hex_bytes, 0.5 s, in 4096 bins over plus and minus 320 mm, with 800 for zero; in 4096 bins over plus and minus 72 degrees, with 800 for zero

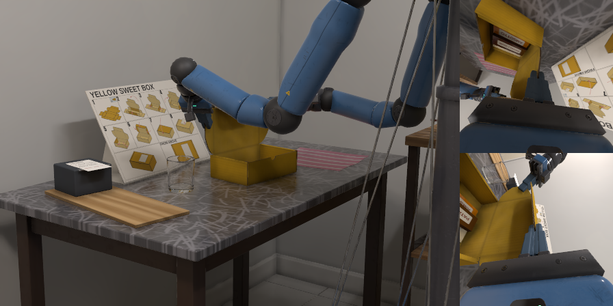R 115 306 2187, -93 0 -37, 1 -100 -1, 2. L -65 346 2036, 26 75 61, -93 2 37, 2. Base. Camera 1271, 0 21 98, 100 -1 0

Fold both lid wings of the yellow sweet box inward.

7F1860801902800A2EB41800800800800800800FED800800800
